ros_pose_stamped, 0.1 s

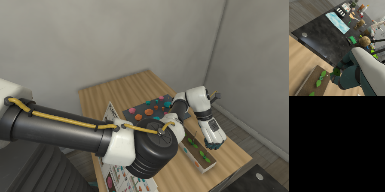R 190 -731 163, 0 0 -100, -84 -54 0, 1, tips 15 34 124, 16 56 126, 7 44 67, -10 42 59, -22 41 53. Base. Camera -135 -491 697, 77 6 -63, 4 -100 -5
pose: {position: {x: 0.1898, y: -0.7306, z: 0.1625}, orientation: {x: -0.876, y: 0.482, z: 0.000, w: 0.000}}
gripper: {position: 0.0005}
thumb: {thumb_x: 0.0152, thumb_y: 0.0345, thumb_z: 0.1242}
index: {index_x: 0.0163, index_y: 0.0560, index_z: 0.1260}
middle: {middle_x: 0.0067, middle_y: 0.0440, middle_z: 0.0669}
ring: {ring_x: -0.0099, ring_y: 0.0418, ring_z: 0.0591}
little: {little_x: -0.0218, little_y: 0.0406, little_z: 0.0535}
base: {forward: 0.0000, left: 0.0000, turn_left: 0.000}

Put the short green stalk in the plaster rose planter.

pose: {position: {x: 0.1900, y: -0.7305, z: 0.1574}, orientation: {x: -0.876, y: 0.482, z: -0.001, w: -0.002}}
gripper: {position: 0.0000}
thumb: {thumb_x: 0.0152, thumb_y: 0.0394, thumb_z: 0.1232}
index: {index_x: 0.0163, index_y: 0.0520, index_z: 0.1250}
middle: {middle_x: 0.0067, middle_y: 0.0440, middle_z: 0.0668}
ring: {ring_x: -0.0099, ring_y: 0.0422, ring_z: 0.0585}
little: {little_x: -0.0216, little_y: 0.0405, little_z: 0.0534}
base: {forward: -0.0002, left: -0.0001, turn_left: 0.000}
